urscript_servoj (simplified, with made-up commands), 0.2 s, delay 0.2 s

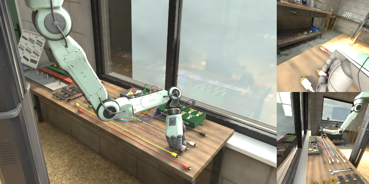R joints -14 18 75 -39 -108 137, 582 -30 -1, 28 -19 -94, -55 -83 0, 4, tips 22 39 128, 24 71 130, 8 53 89, -14 48 79. Torso joints 686. Base. Camera 182 -883 742, 19 88 -44, 98 -21 0
servoj([-0.2519, 0.3190, 1.3105, -0.6892, -1.8860, 2.3891])
rq_move(246)
set_thumb([0.022, 0.039, 0.128])
set_index([0.024, 0.071, 0.130])
set_middle([0.008, 0.053, 0.089])
set_ring([-0.014, 0.048, 0.079])
set_torso([0.686])
set_base([0.000, 0.000, 0.0000])

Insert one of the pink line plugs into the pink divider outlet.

servoj([-0.2521, 0.3183, 1.3307, -0.6934, -1.9012, 2.3760])
rq_move(255)
set_thumb([0.023, 0.043, 0.127])
set_index([0.025, 0.066, 0.129])
set_middle([0.008, 0.052, 0.084])
set_ring([-0.014, 0.049, 0.074])
set_base([0.000, 0.000, 0.0002])
